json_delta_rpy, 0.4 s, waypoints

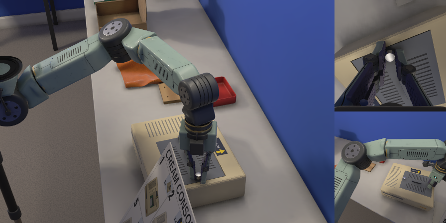R 681 -345 880, 0 0 -100, -93 37 0, 14. Camera 436 -1158 1706, 17 78 -60, 97 -24 -4

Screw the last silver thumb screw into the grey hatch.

{"arm": {"position": {"x": 0.4, "y": -0.1, "z": -0.1}, "rotation": {"roll": 0.0, "pitch": 0.0, "yaw": -41.3}, "grip": 0.06}}
